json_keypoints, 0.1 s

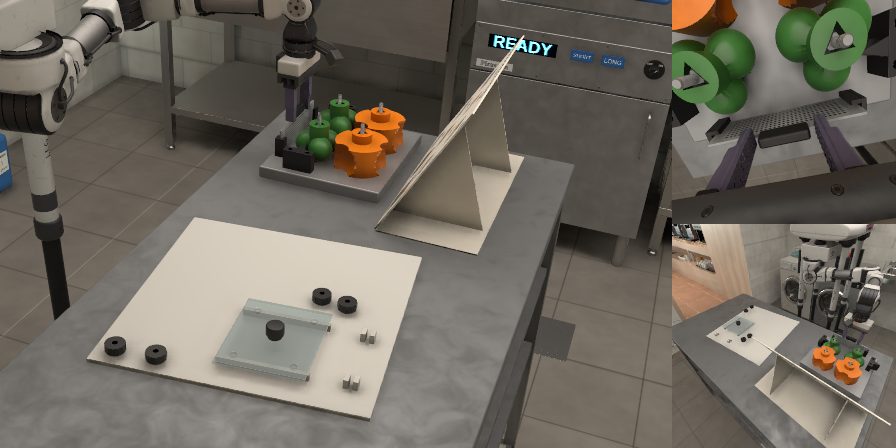R 553 437 976, 0 0 -100, -1 -100 0, 61. Base. Camera 1216 -1181 1760, -28 81 -52, 93 36 5
{"arm": {"points": [552.7, 437.2, 1095.8, 553.4, 477.3, 975.6, 552.8, 396.1, 975.9]}, "base": [0.0, 0.0, 0.000]}

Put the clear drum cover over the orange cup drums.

{"arm": {"points": [553.9, 432.2, 1119.8, 554.7, 472.4, 999.6, 554.0, 391.2, 999.9]}, "base": [0.1, 0.0, 0.000]}
